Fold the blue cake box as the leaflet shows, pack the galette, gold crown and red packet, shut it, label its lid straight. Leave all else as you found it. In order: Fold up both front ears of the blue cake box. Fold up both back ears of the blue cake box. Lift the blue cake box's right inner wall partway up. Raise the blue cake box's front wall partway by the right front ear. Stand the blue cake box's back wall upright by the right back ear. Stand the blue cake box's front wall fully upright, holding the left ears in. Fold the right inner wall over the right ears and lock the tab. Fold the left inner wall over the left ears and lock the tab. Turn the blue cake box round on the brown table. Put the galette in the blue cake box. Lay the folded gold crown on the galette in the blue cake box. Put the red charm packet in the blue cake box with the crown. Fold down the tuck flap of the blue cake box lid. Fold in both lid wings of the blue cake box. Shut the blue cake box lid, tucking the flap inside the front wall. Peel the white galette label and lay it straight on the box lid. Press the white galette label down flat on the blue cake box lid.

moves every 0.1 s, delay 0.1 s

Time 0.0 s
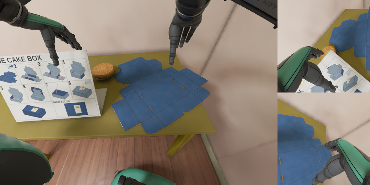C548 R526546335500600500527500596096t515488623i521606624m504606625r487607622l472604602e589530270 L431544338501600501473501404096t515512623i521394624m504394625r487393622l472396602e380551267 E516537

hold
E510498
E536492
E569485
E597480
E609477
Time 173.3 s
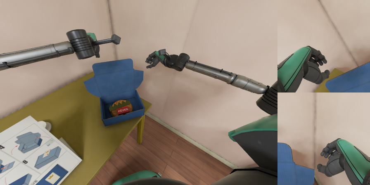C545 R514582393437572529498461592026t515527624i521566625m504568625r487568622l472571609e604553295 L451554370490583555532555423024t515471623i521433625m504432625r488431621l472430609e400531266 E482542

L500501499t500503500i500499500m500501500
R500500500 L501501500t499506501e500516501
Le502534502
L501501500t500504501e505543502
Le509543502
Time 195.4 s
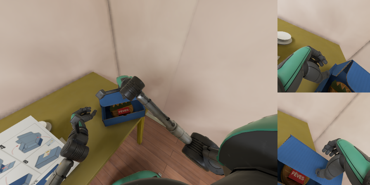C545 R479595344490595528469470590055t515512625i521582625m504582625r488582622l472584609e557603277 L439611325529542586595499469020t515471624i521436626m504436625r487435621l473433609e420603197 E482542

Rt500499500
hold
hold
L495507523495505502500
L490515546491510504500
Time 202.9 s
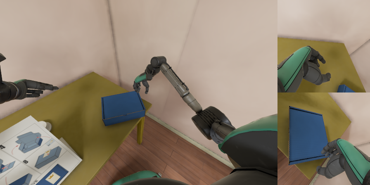C545 R507613366515599493406517529039t515520624i521574625m504574625r488575622l472576609e568587296 L399581334548563561586480453018t515477625i516432626m506457575r490460566l479461560e387577216 E482542

R508495511 L464508450496496491500t500494499i500509498m500500499r500500499e496481445
R501500501 L464508449496496492500t499500500i499502500m500499500e507494451
L465508449497496492500t500496499i500504499m500499500
L464509449496496491500t501487497i502511497m500500498r500499498l500500498
L463510449496495491500t500501500i500499500m500501500r500500501l501500500
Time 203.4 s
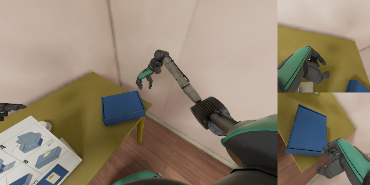C545 R511611371516599495402516514039t515520624i521574625m504574625r488575622l472576609e566580303 L380584308553559560584464461008t515471624i515438625m506456574r490460566l479461559e387572190 E482542

L463510450496495492500t500502501i499495501m500500501r500500501l500500501
L463511449496496492500m500500501l500500501
L463511448496496491500
L463510448496496491500
L463510449495496491500
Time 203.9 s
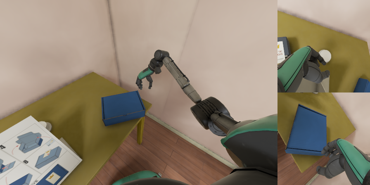C545 R511611371516599495402517514039t515520624i521574625m504574625r488575622l472576609e566581303 L362589281558554561580449470009t515470624i515437625m506456574r490460566l479461560e398579177 E482542

L463511449495496491500
L464511448496495491500
L464510448496495491500
L464510449496496492500e494489495
L465511450496496492500
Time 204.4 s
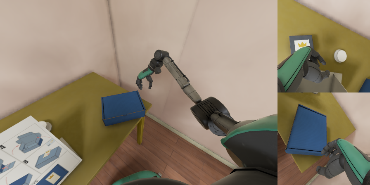C545 R511611371516599495402517514039t515520624i521574625m504574625r488575622l472576609e566581303 L343593254561549562573435479009t515470624i515437625m506456574r490460566l479461560e400578174 E482542

L468513453495494490500
L473514458495491488500
L480518464495488485500
L486522471494485483500
L493526479493482480500
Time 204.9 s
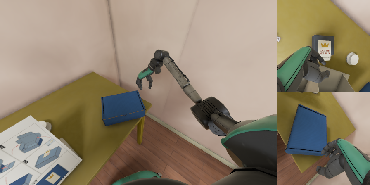C545 R511611371516599495402517514039t515520624i521574625m504574625r488575622l472576609e566581303 L329600233562539568558419494009t515470624i515437625m506456574r490460566l479461560e395572173 E482542

L500529486493479478500
L506532492493476476500
L511534497493474474500
L512534499492473473500
L513534499492473473500e510510498
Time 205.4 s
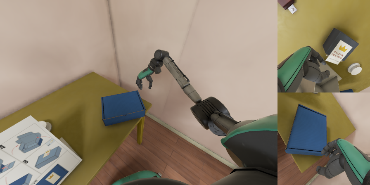C545 R511611371516599495402517514039t515520624i521574625m504574625r488575622l472576609e566581303 L330616228543525587515403520009t515470624i515437625m506456574r490460566l479461560e396574174 E482542

L513534499492473473500
L513533499493474474500
L509522500495482482500
L503509500498492492500
L500501500
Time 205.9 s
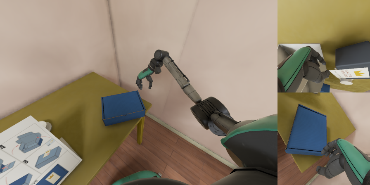C545 R511611371516599495402517514039t515520624i521574625m504574625r488575622l472576609e566581303 L335630229515523596465410527009t515470624i515437625m506456574r490460566l479461560e401580174 E482542

hold
hold
L500499505
L499498512
L499498516
L499499516
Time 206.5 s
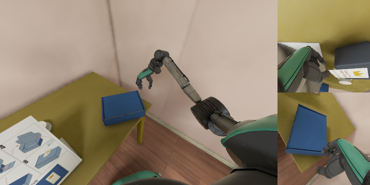C545 R511611371516599495402517514039t515520624i521574625m504574625r488575622l472576609e566581303 L334630231515523596465410527009t515470624i515437625m506456574r490460566l479461560e401581175 E482542

L499499515
L500499513
L501499511
L501500510
L501500507
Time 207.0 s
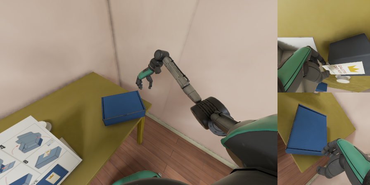C545 R511611371516599495402517514039t515520624i521574625m504574625r488575622l472576609e566581303 L334630238515523596465410527009t515470624i515437625m506456574r490460566l479461560e400581178 E482542

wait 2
L500500500
Lt500498500i500501500
L499500500t500494500i501504500
L498499500
Lt499495500i500504500
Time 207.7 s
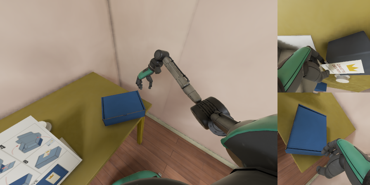C545 R511611371516599495402517514039t515520624i521574625m504574625r488575622l472576609e566581303 L334630240515523596465410527006t515468624i516438625m506456574r490460566l479461560e400582179 E482542

Lt500495500i500504500
Lt500496500i500504500
L500500499t500495500i500504500
Lt500495500i501504500
Li501504500
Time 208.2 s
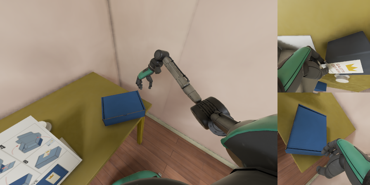C545 R511611371516599495402517514039t515520624i521574625m504574625r488575622l472576609e566581303 L334630240515523596465410527000t515461625i516444625m506456574r490460566l479461560e399581179 E482542

L499494500t500498500i501504500
L498487501t500494498i500505498r500500499
L496480502t501490496i501509496m500500497r500500497l500500497
L494477501t501489496l501500497
L491473500i502510497m500500497r500500497
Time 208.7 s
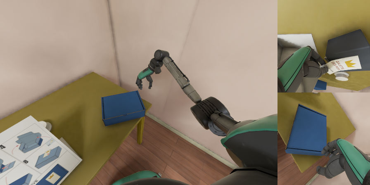C545 R511611371516599495402517514039t515520624i521574625m504574625r488575622l472576609e566581303 L333625240515523596465410527000t515458625i516446626m506456573r490460565l479461559e399580178 E482542

L491472500t501490496i502511496m500500497r500500497l501499497
L491471500m500500497
L491472500t501489496m500500497r500500497l500500498
L493481500m500500497r500500497l500500498
L497492500t501488496i502511496m500500497l500500498
